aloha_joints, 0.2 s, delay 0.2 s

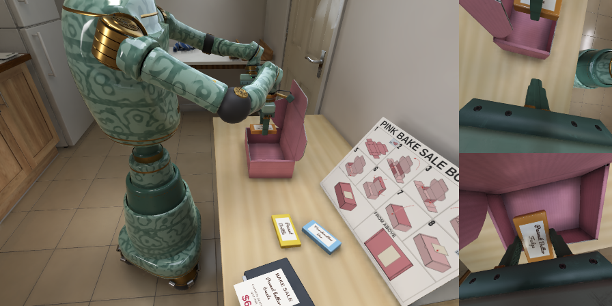R joints 68 18 -76 85 101 -113 103, 480 -64 130, 0 0 -100, -5 -100 0, 54. L joints 64 38 -69 99 107 -92 -13, 463 117 161, -3 -37 -93, -100 8 0, 0. Torso joints 375. Base. Camera 257 -899 603, 9 82 -57, 100 -10 1
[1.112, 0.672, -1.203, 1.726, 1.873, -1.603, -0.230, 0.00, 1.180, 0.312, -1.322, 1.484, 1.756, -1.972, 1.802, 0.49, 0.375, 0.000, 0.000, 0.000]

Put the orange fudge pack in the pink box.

[1.110, 0.672, -1.202, 1.724, 1.872, -1.601, -0.234, 0.00, 1.161, 0.304, -1.296, 1.483, 1.732, -1.977, 1.814, 0.41, 0.376, 0.000, 0.000, 0.000]
